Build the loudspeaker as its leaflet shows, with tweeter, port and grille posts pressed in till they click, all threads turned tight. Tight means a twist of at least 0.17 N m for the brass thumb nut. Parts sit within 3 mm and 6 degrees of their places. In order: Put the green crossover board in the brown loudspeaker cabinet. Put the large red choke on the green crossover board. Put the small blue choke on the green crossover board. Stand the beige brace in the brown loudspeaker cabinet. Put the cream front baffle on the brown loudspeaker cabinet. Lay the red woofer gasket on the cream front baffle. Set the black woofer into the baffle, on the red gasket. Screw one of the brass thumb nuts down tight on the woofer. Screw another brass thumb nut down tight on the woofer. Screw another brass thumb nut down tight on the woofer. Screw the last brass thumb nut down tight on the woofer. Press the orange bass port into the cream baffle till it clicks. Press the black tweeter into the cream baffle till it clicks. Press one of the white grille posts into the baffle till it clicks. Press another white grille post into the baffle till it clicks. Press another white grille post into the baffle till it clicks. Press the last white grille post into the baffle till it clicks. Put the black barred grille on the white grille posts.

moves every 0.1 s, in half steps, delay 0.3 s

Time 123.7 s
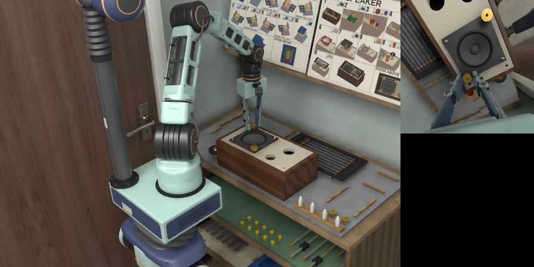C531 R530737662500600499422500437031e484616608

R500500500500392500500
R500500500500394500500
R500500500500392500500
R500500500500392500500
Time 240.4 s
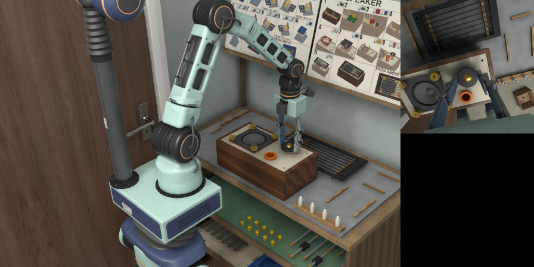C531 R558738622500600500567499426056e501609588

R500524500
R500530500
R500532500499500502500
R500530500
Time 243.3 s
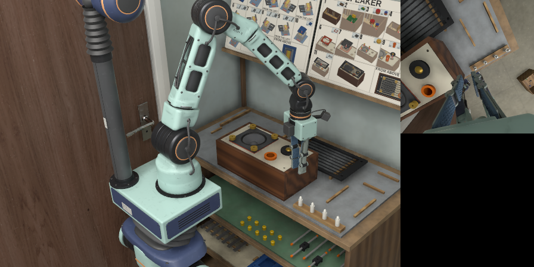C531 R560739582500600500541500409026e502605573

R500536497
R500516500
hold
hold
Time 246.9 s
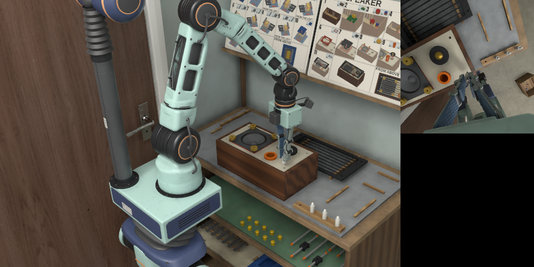C531 R550731597500600500552500415012e491601572

R500522500
R500516500
hold
R500502500
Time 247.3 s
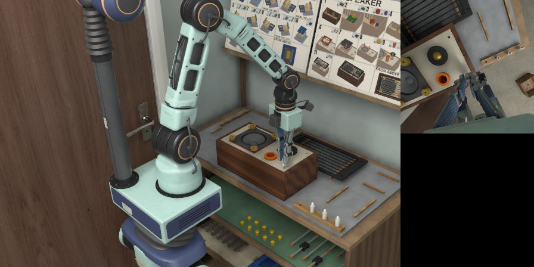C531 R550735597500600499552500415012e493602574

hold
hold
R500510500
R500518500
R500522500
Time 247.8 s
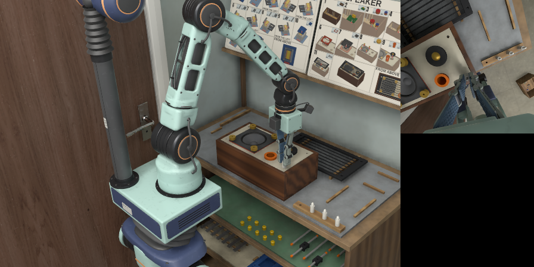C531 R550736597500600500552500415012e494602574

R500528500
hold
hold
R500520500
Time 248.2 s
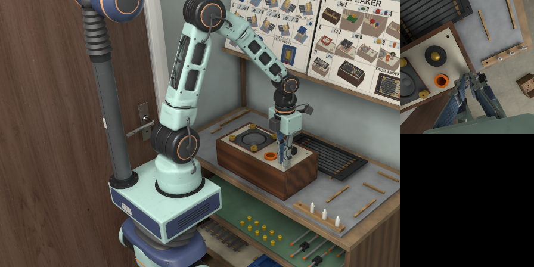C531 R550737597500600500552500415012e495603575

R500510500
R500502500
R500496500
R500494500
hold
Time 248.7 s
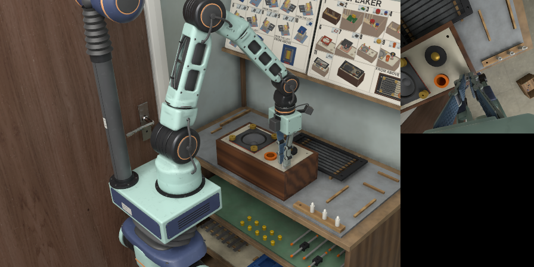C531 R550737597500600500552500415012e495603575

hold
R500494500500498500510
hold
R500494500500500500500
hold
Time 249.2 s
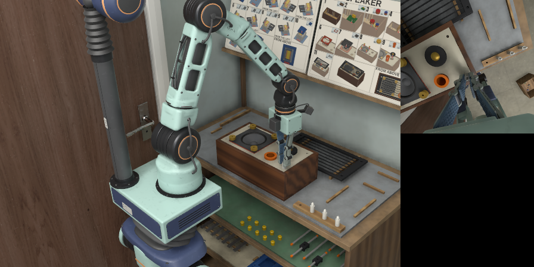C531 R550737597500600500553500415012e495603574

hold
hold
hold
hold
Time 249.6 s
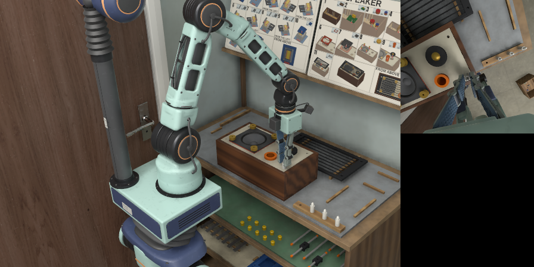C531 R550736597500600500553500415023e494602574

R501490498
R501474498
R506462489500504500500
R515460477500508500500
R528472456500516500504
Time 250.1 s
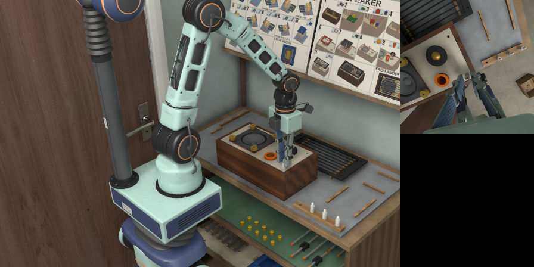C531 R550733597500600500553500415023e493602573

R541488436500522500500
R549508427500526500500
R551522423500528500500e541516512
R546542430499526502500
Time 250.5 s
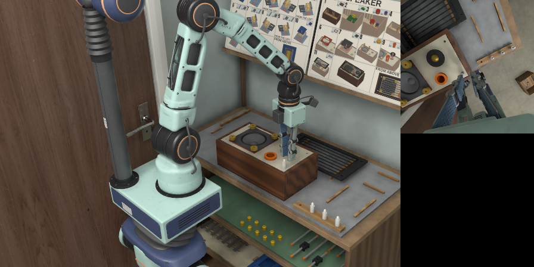C531 R556727588500600500543500410026e492601569

R542562439498522499500
R531576456498516499500
R519582472498510499500
R508572486
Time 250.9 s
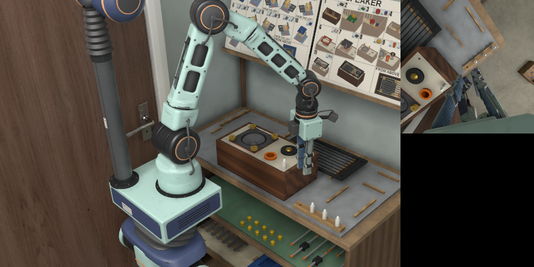C531 R566736573499600500525500403027e503605572

R501556496
R500532500
R500512500
R500502500
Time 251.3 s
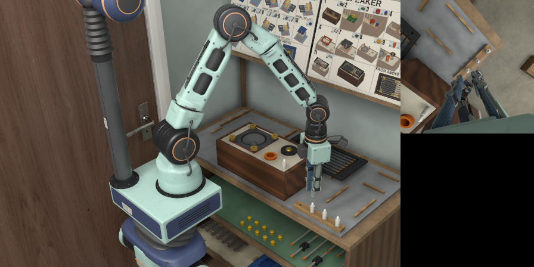C531 R569751569499600499521499402027e515612575

hold
hold
R500516500
R501534498
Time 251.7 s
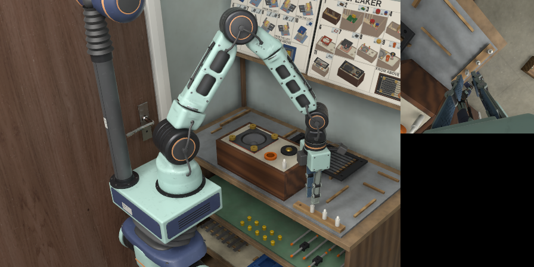C531 R569753569500600499521499402027e516613575

R501540498
R502536501
R500520500
hold
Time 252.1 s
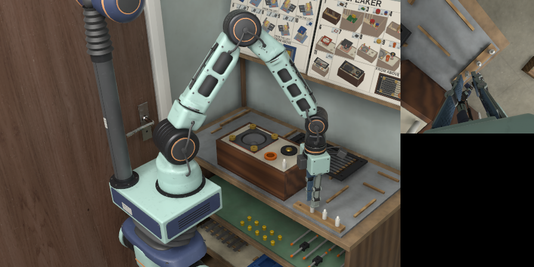C531 R569758569500600499521499402027e520616575

hold
R500500500500502500474
hold
hold
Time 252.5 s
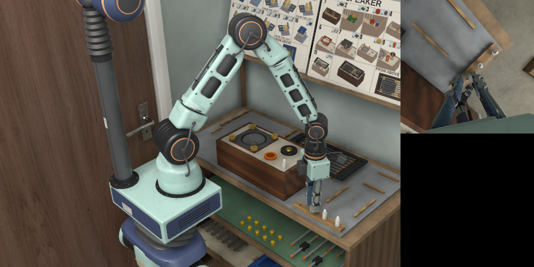C531 R569761569500600499521499402026e522617575

hold
hold
hold
R500496500
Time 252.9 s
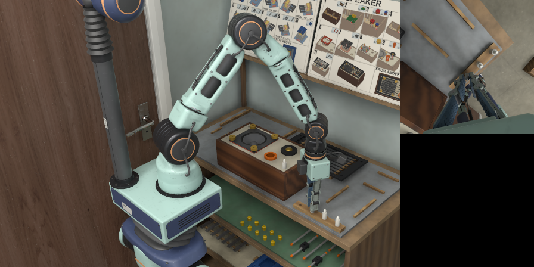C531 R569761569500600499520499402013e522617575

R499478502
R500454503
R500428510500498500500
R503410520500496500500
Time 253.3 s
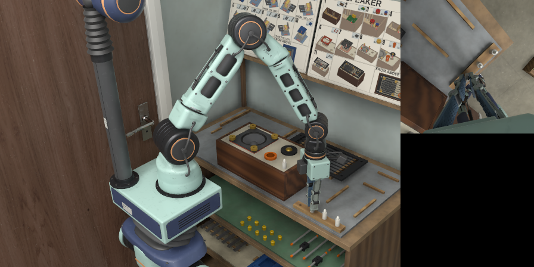C531 R569758569500600499520499402013e521616575

R502406540500490500500
R504414561500486500500
R507434583499484502500
R507456599499480502500
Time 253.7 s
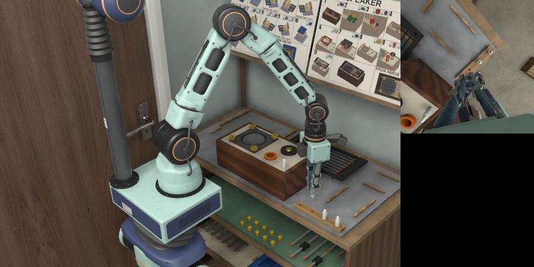C531 R569742573501600500524500403013e509608574

R508480604500478500500
R508492607502478501500
R507500606502478501500
R508502602501478498500
